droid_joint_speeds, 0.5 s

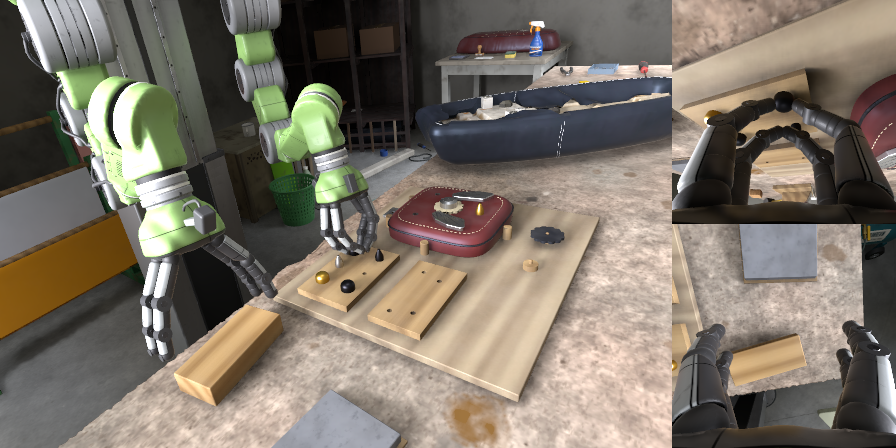R joints 17 -29 75 79 130 134 -152, 481 -322 135, 31 -9 -94, -10 -99 7, 126, tips 18 -74 147, 18 74 147, -18 74 147, -18 -74 147. L joints -29 -15 41 94 132 126 54, 459 6 50, 30 -10 -95, 32 95 0, 16, tips 18 16 146, 18 -17 146, -18 -6 146, -18 4 146. Torso joints 750. Base. Camera 899 -543 472, -59 66 -47, 78 61 -12

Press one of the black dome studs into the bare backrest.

[0.00, 0.00, 0.00, 0.00, 0.00, 0.00, 0.00, 0.00, 0.000, 0.000, 0.000, 0.000, 0.000, 0.000, 0.000, 0.000, 0.000, 0.000, 0.000, 0.000, 0.00, -0.02, 0.22, -0.04, -0.22, 0.31, -0.21, 0.99, 0.000, 0.000, 0.000, 0.000, 0.000, 0.000, 0.000, 0.000, 0.000, 0.000, 0.000, 0.000, 0.000, 0.000, 0.000, 0.000]
